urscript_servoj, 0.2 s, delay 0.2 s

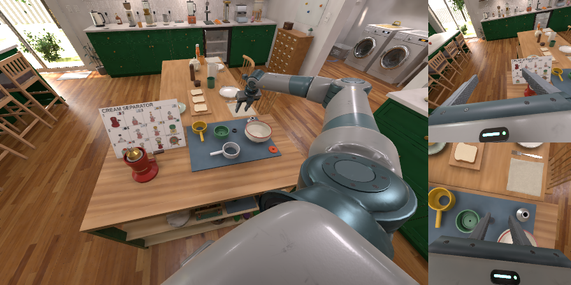R joints 72 75 -82 88 -109 63 41, 635 -637 179, 36 -15 -92, -38 -92 0, 52. L joints 87 69 -38 132 77 -85 -136, 562 321 616, 85 -23 -47, -28 -96 -3, 128. Torso joints 778. Base. Head -36 48. Camera 118 -47 721, 54 -39 -75, -59 -81 0
servoj([1.2626, 1.3066, -1.4265, 1.5423, -1.9059, 1.0942, 0.7131]) # right
rq_move(152) # right
servoj([1.5174, 1.1972, -0.6592, 2.3099, 1.3421, -1.4787, -2.3795]) # left
rq_move(0) # left
set_torso([0.778])
set_base([0.000, 0.000, 0.0000])
set_head([-0.6270, 0.8392])

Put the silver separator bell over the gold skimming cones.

servoj([1.1582, 1.2953, -1.4171, 1.2310, -1.8051, 0.9208, 0.5175]) # right
set_head([-0.6251, 0.8379])
